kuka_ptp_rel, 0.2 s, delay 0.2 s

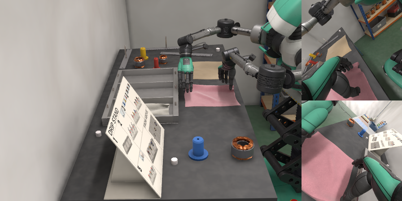R joints 107 54 -88 94 116 -64 -44, 559 -150 59, 1 0 -100, 21 98 0, 96, tips 15 -13 123, 21 105 124, 4 106 125, -12 106 122, -28 103 103. L joints 114 25 -94 113 107 -51 -17, 363 -108 55, 0 1 -100, 20 98 1, 62, tips 15 -8 124, 21 -85 125, 4 -85 125, -13 -86 122, -28 -88 109. Torso joints 143. Base. Camera 928 1461 845, -9 -88 -46, -99 14 -7

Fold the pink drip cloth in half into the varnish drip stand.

R: PTP_REL {A1 -0.55, A2 0.12, A3 -0.07, A4 0.13, A5 -0.25, A6 0.45, A7 -0.23}
R: GRIP(89.1)
R: SET_thumb({thumb_x 0.1, thumb_y 6.8, thumb_z 1.5})
R: SET_index({index_x 0.0, index_y -5.9, index_z 1.2})
R: SET_middle({middle_x 0.0, middle_y -1.9, middle_z -0.1})
R: SET_ring({ring_x 0.0, ring_y -4.9, ring_z -0.5})
R: SET_little({little_x 0.1, little_y -1.8, little_z 1.4})
L: PTP_REL {A1 -0.37, A2 0.03, A3 -0.33, A4 0.13, A5 -0.53, A6 0.34, A7 0.04}
L: GRIP(61.1)
